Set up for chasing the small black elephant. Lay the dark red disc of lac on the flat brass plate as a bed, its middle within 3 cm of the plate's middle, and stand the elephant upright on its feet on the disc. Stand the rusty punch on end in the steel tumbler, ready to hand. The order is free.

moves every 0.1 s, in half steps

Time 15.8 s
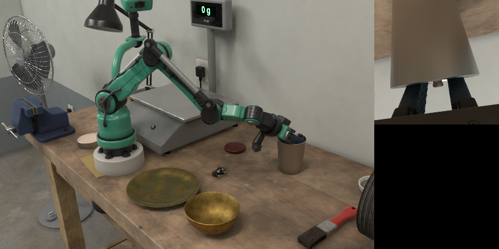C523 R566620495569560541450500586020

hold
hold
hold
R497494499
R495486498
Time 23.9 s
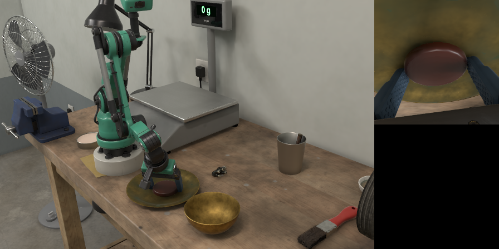C523 R477638474511591541403500525067

hold
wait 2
R500492500
R503484501498498501500
R510476505494490500500
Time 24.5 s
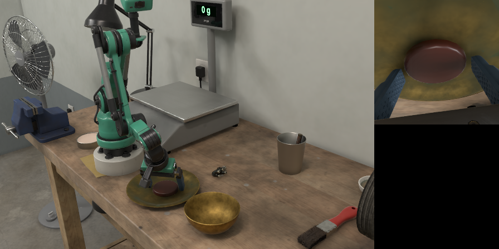C523 R477638474511591541403500525076

R521470511487480499500
R538470522478462498500
R553474531469446497500
R568480536463436493500
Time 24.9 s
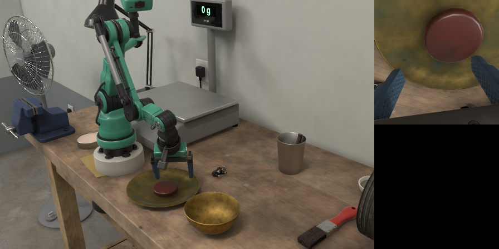C523 R484631477502596528400502500076

R575484539459430488500
R580486540457428484500
R582486541457428483500
R582490539460434481500
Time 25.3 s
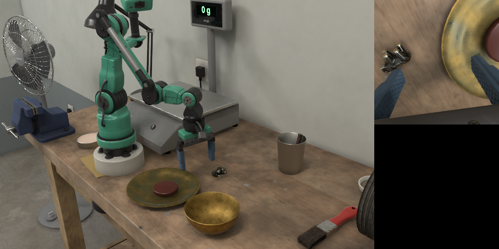C523 R500628486504600500413504451076

R574498536467442481500
R558510527475456484500
R540518519482470488500
R521522509493486492500
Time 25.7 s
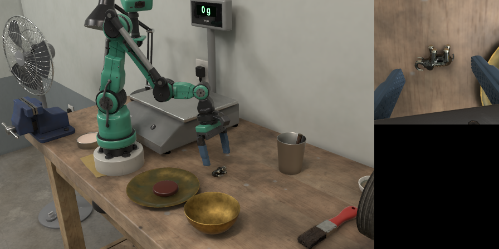C523 R512629491518597484434500425076

R508520503
hold
R498504501500500500500
hold
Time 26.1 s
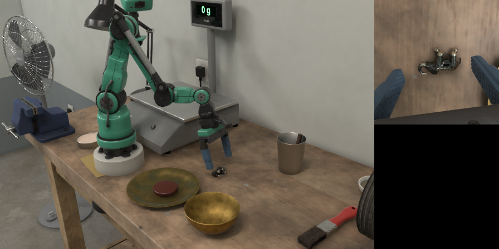C523 R513632492520597483435500424076

R500500500
R500502500
R500510500500502500500
R500518500
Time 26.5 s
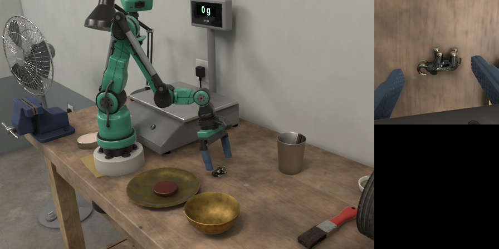C523 R513633492520597483435500424076

R501528497500502500500
R501536497500504500500
R500530500
R500518500
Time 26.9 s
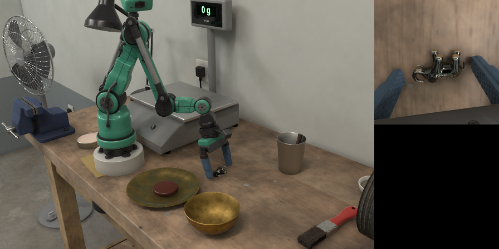C523 R513639492520597483434500425076

R500508500
hold
hold
R500500500500500500473
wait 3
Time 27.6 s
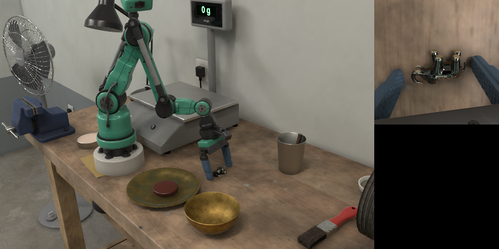C523 R513640492520597483434500425076

hold
hold
hold
hold
R501494497500502500500
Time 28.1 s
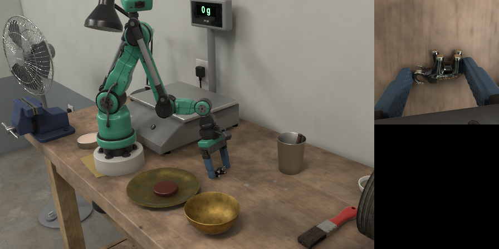C523 R513640492520597483434500425056

R503490492500508500490
R507488480501522502500
R513488467503538501500
R520490452503556501500
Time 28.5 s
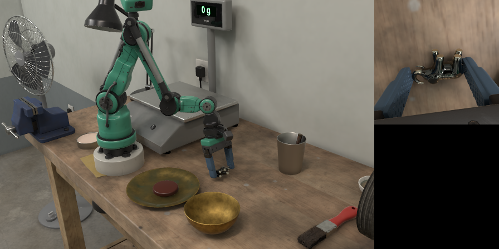C523 R515638487515597481420501440056

R525492439501570502500
R527496432501578502500
R529500431498578501500
R525504439497570499500
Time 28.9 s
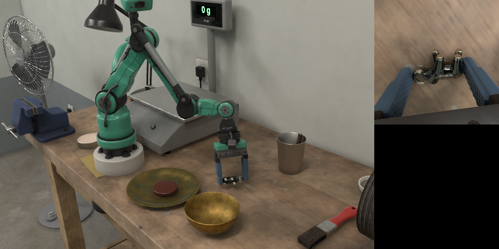C523 R521637473502597476401500489056

R523506444496562500500
R515508462497544499500
R510512475497528499500
R504512488498514501500
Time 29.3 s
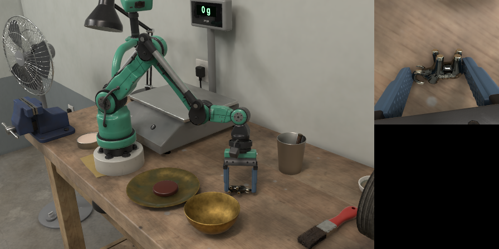C523 R524639466496597475401500517056

R501508497
R501504502500500500500
hold
hold
R500500500500500500500
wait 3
R500500500500500500520
hold
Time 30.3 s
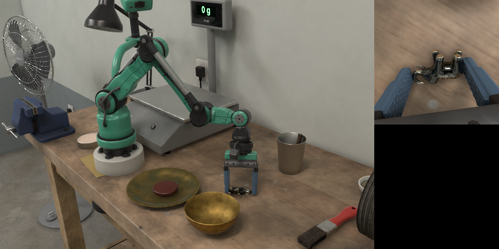C523 R524640465495597474402500519056

hold
hold
hold
hold
R500500500496500501500
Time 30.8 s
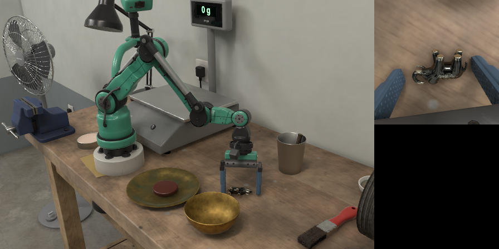C523 R524640465495597474402500519076

R500500500490498506500
R499498503478496511500
R500496504462494517500
R498494507442492522500
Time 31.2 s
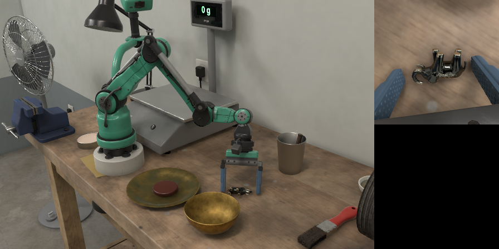C523 R524639466489591459402496517076

R499492509426492520500
R500488511420494516500
R502486512424498508500
R502486510436500501500
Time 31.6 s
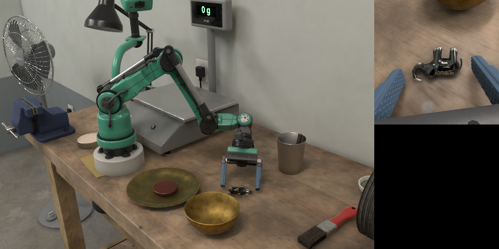C523 R524637467483556419402494517076

R503490507454500497500
R501494504473500496500
R501498502487500499500
hold
